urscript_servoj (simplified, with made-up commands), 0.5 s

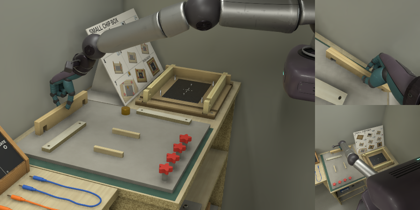R joints -23 89 -40 33 42 29 5, 820 148 59, 0 0 -100, 100 -4 0, 9, tips 15 30 124, 16 64 125, 7 44 74, -10 40 66, -21 39 60. Torso joints 845. Base. Camera 134 1230 630, 29 -87 -41, -94 -34 4
servoj([-0.3996, 1.5489, -0.7056, 0.5803, 0.7303, 0.5135, 0.0820])
rq_move(232)
set_thumb([0.015, 0.030, 0.124])
set_index([0.016, 0.064, 0.125])
set_middle([0.007, 0.044, 0.074])
set_ring([-0.010, 0.040, 0.066])
set_little([-0.021, 0.039, 0.060])
set_torso([0.845])
set_base([0.000, 0.000, 0.0000])

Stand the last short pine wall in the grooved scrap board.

servoj([-0.4024, 1.5359, -0.7039, 0.5907, 0.7298, 0.5174, 0.0776])
rq_move(255)
set_thumb([0.016, 0.043, 0.120])
set_index([0.017, 0.049, 0.121])
set_middle([0.007, 0.044, 0.070])
set_ring([-0.010, 0.040, 0.062])
set_little([-0.020, 0.039, 0.056])
